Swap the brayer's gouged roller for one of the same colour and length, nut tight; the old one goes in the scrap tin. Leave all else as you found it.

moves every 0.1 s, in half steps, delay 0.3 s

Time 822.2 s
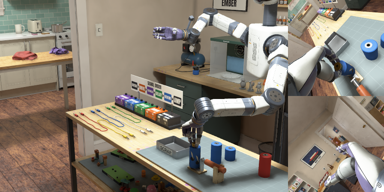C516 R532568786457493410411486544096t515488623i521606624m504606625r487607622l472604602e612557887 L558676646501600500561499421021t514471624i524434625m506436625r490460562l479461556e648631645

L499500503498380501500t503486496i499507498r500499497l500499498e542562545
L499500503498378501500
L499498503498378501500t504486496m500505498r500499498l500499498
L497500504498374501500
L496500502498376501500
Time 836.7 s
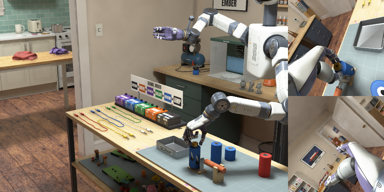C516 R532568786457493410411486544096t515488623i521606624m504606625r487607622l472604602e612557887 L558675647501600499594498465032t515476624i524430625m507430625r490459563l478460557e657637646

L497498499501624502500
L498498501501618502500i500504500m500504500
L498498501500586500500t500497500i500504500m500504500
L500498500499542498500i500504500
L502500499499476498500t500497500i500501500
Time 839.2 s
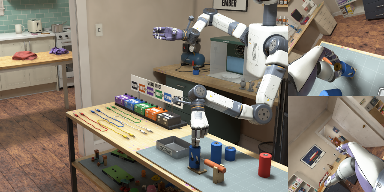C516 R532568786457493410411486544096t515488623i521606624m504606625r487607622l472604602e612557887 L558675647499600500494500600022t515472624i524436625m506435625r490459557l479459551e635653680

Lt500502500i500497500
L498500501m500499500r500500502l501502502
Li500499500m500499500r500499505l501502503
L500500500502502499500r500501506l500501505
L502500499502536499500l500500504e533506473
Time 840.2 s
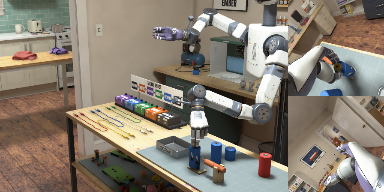C516 R532568786457493410411486544096t515488623i521606624m504606625r487607622l472604602e612557887 L558675647501600500524500597032t515477624i524430625m506430625r490460564l479461558e645654673

L500500500501624502500
L500500500501624502500
L501496497501620502500
L500498496503620501500e484442449
L498498496503618501500
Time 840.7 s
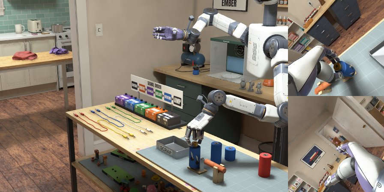C516 R532568786457493410411486544096t515488623i521606624m504606625r487607622l472604602e612557887 L558675647501600499596499528032t515477624i524430625m506430625r490460566l479461559e662643652

L497498499503618501500
L497498499503618501500
L497498499503620501500t500499500i499502500m500501500
L497498499503622501500t500495500i499505500m500505500
L497498499501624502500i500505500
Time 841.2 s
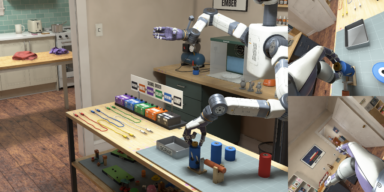C516 R532568786457493410411486544096t515488623i521606624m504606625r487607622l472604602e612557887 L558675646501600499575499434032t515477624i524430625m506430625r490460566l479461560e650632644

L498498501500598500500t500496500i500505500m500505500
L500498500499558498500t500499500i500501500m500501500
L502500499499496498500t500494499i499503499m500502499r500499499l500499499
L502502499500434500500t501488497i499506498m500504498r500500497l501500497
L504502498498392501500t501485496i499507498m500506497
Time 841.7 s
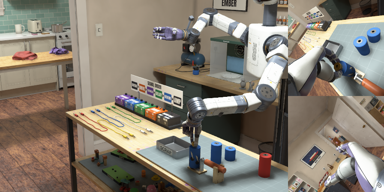C516 R532568786457493410411486544096t515488623i521606624m504606625r487607622l472604602e612557887 L558674646500600500490500401023t516473625i524434626m506435626r490460566l479461560e626623650

L504500498500378500500r500500497l501500497
L503498501500378500500t502486496i499508498m500508498r500500497l501500497
L500498500501380502500t503486496r500500497e610530489
L499500503499382503500i499509498r500500497l500500498e588544512
L501500502499384503500e564554531
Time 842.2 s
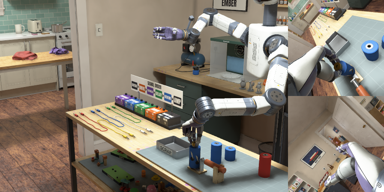C516 R532568786457493410411486544096t515488623i521606624m504606625r487607622l472604602e612557887 L558675646501600500555499416020t514470624i524435625m506435625r490460563l479461556e648631644

L501500502500382500500m499507497r500499497l500499498
L500500500500380500500e513558554
L498500501498376501500
L498500501498376501500t503485496r499499498l500499499
L498500501498374501500
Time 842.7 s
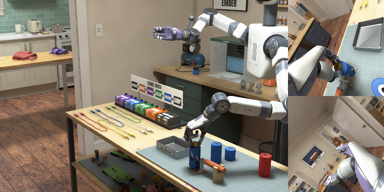C516 R532568786457493410411486544096t515488623i521606624m504606625r487607622l472604602e612557887 L558675646501600501600499500020t515471624i524435625m506436625r491460559l479460553e662643651

L498500501497376499500
L498500501497374499500r500498499l500499499
L498500501499374498500
L498498501499394498500t501492498i499504499m500503499r500499500
L498498501499432498500t500499500i500501500m500501500r500501500l500501501
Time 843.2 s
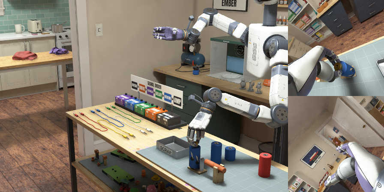C516 R532568786457493410411486544096t515488623i521606624m504606625r487607622l472604602e612557887 L558675646500600501550500586020t515471624i524436625m506436625r490459557l479459552e647654671

L498500501499490498500t500502500i500498500m500498500
L500500500499554498500t501504500i500496500m500496500r500501500e546504464
L502500499499600498500t501505500i500495500m500496500
L504500500500620500500m500497500
L503500501501624502500t500502500m500498500r500501502l501500502
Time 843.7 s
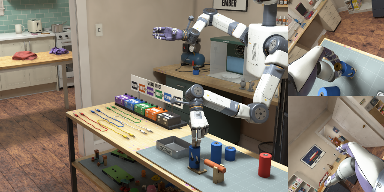C516 R532568786457493410411486544096t515488623i521606624m504606625r487607622l472604602e612557887 L558674647500600501499499600023t515473624i524434626m506434625r490458556l478459552e638654678

L500500500501624502500r500501506l500500503e589464412
L500498500501624502500i499500500l500501503
L500498500501624502500l501501505
L499498498501624502500r500500502
L501498497501618502500r500500502l501501504e494442442
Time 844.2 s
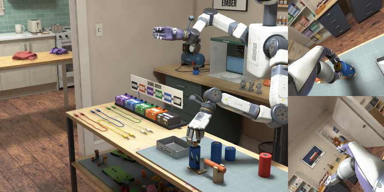C516 R532568786457493410411486544096t515488623i521606624m504606625r487607622l472604602e612557887 L558675647501600500583499555032t515477624i524430626m506430625r490460560l478460554e659648658

L498496496503618501500r500500502l500500502
L499498498503618501500m501499500r500500502
L496498497503618501500r500500502
L497500499503620501500
L497498499503622501500t500495500i500506500m500505500
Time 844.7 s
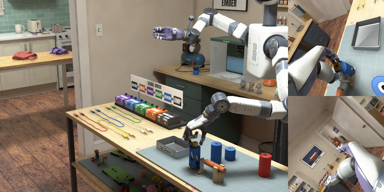C516 R532568786457493410411486544096t515488623i521606624m504606625r487607622l472604602e612557887 L558675646501600499590498457032t515477624i524430626m506430625r490460564l479461559e656635645

L497498499501624502500
L498498501501612502500t500495500i500506500m500505500
L500498500500576500500t500499500i500502499m500501500
L500498500499524498500t500495499i500504499m500502499r500500499l500500499
L502500499499456498500t500489497i499506498m499504498r500500497l500500497
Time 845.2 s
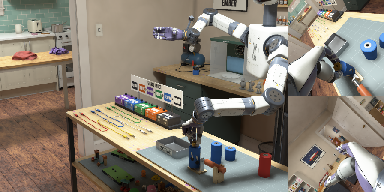C516 R532568786457493410411486544096t515488623i521606624m504606625r487607622l472604602e612557887 L558675646500600500511500401024t515473624i524434626m507434625r490460566l479461559e630625649

L502500499500406500500t501485495i499508497m499506497
L504500498500380500500i499507498r500500497l501499497
L503498501500378500500t503486496i499509498m500507498r500500497l501499498
L501498502498380501500l501499498e615534486
L501498502499382503500r500500497l500500498e598538502
